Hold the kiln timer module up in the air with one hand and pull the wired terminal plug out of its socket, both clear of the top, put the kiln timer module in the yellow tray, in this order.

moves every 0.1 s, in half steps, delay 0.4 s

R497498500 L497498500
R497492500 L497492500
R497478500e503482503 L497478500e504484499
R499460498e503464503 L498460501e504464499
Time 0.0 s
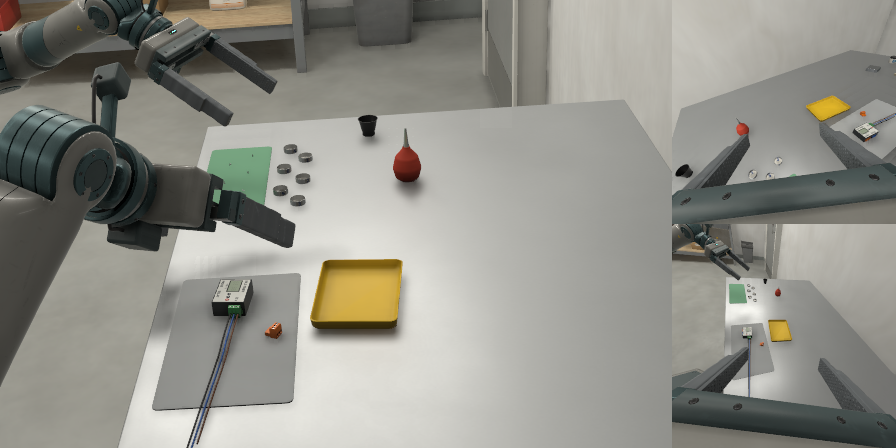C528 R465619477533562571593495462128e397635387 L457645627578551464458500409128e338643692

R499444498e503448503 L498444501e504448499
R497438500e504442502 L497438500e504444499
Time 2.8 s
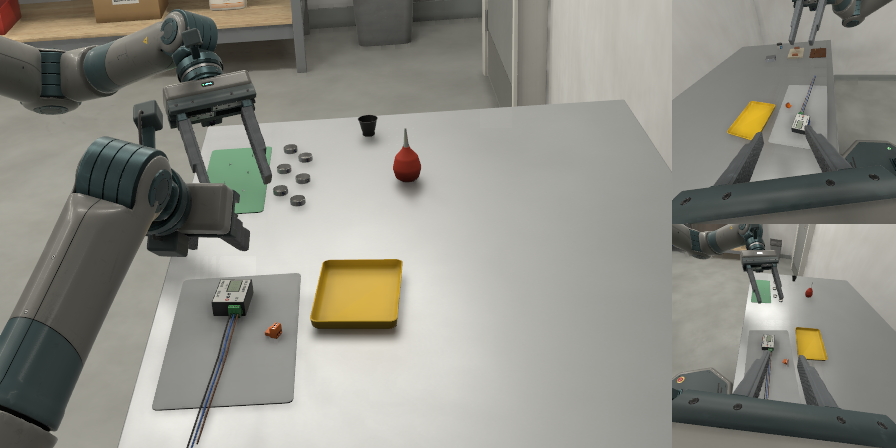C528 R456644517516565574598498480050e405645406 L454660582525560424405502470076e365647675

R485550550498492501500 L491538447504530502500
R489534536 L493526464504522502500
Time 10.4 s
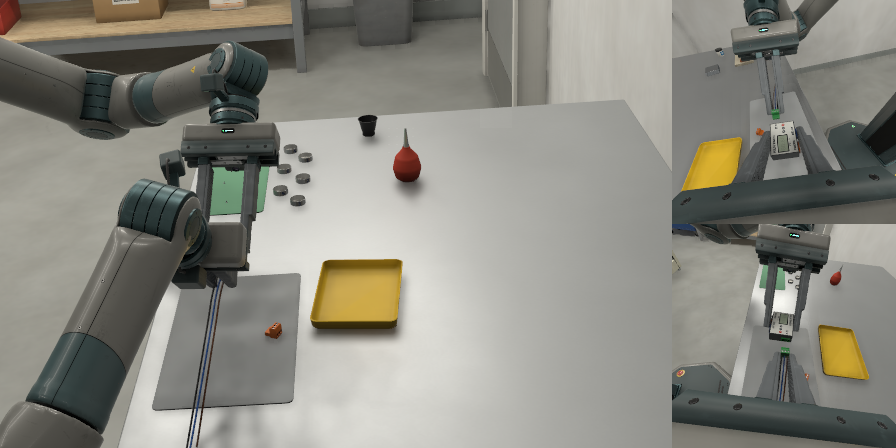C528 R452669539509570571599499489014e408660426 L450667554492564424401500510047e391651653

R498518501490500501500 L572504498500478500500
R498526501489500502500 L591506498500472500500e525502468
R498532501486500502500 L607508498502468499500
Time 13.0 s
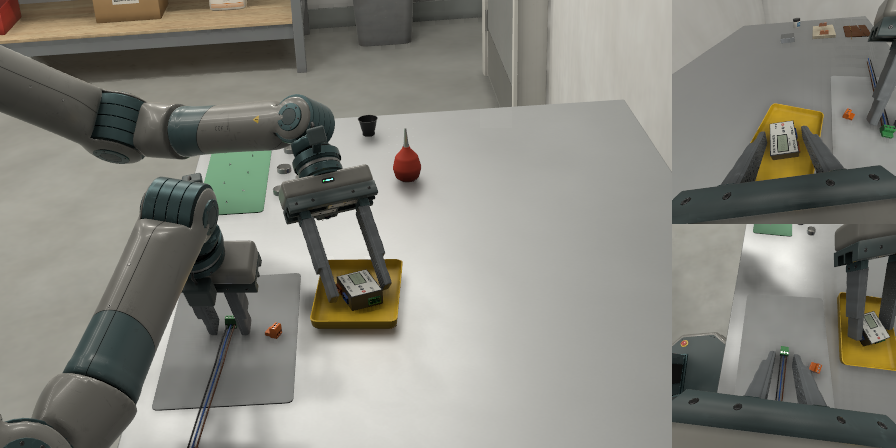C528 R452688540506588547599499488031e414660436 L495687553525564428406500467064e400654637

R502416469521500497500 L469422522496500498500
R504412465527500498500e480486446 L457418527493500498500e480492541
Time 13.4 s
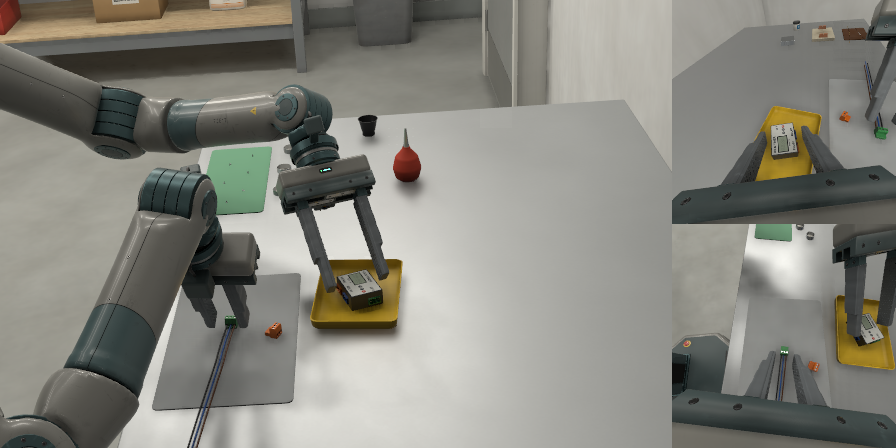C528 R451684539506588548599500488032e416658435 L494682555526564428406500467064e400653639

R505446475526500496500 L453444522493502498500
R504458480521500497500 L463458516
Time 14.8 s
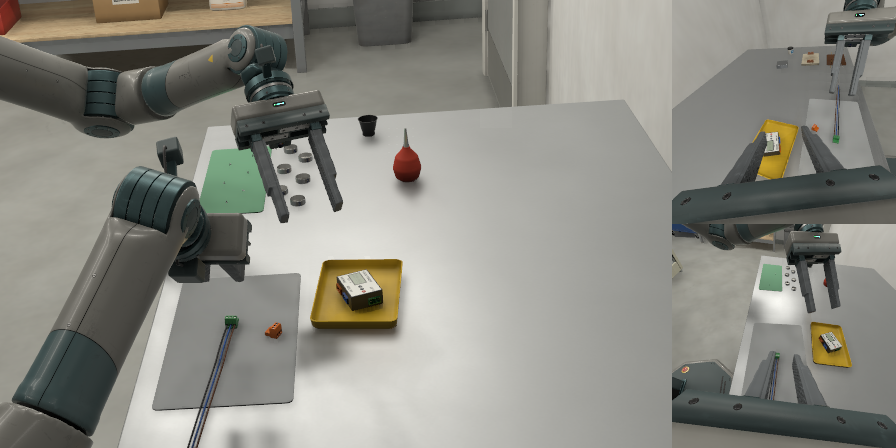C528 R454661529509570571599500488032e407655418 L480660563527559424406500467064e392650653

hold
hold
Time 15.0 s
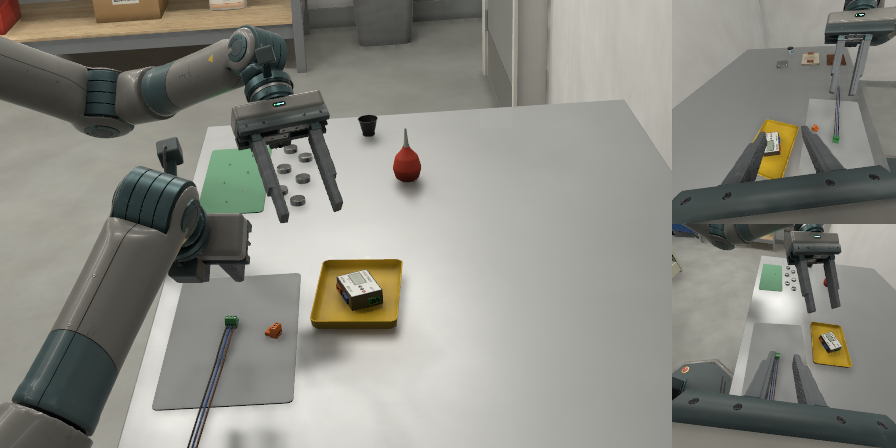C528 R454661529509570571599500488032e407655418 L480660563527559424406500467064e392650653

hold
hold
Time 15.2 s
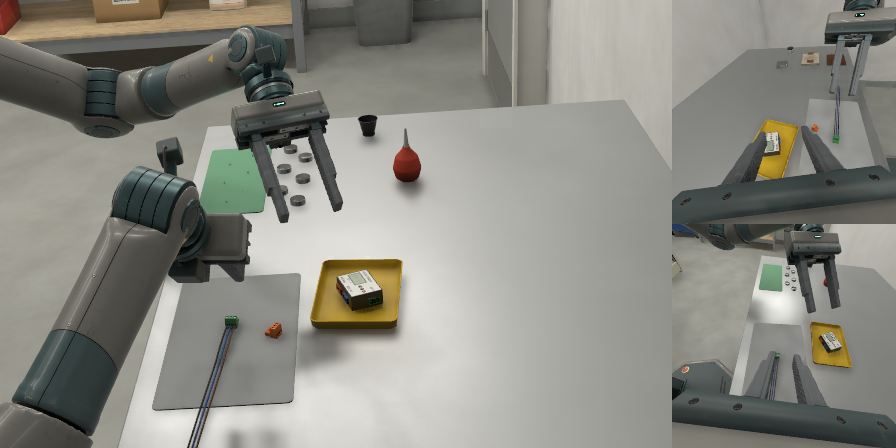C528 R454661529509570571599500488032e407655418 L480660562527559424406500467064e392650653

hold
hold
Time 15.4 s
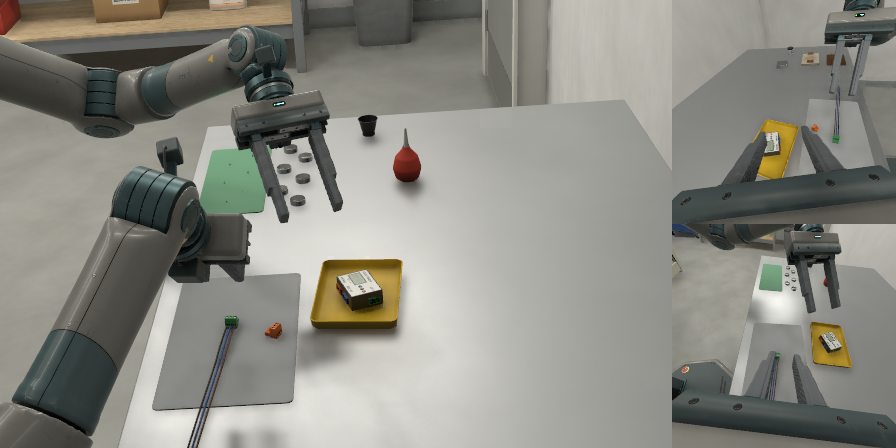C528 R454661529509570571599500488032e407655418 L480660562527559424406500467064e392650653

done
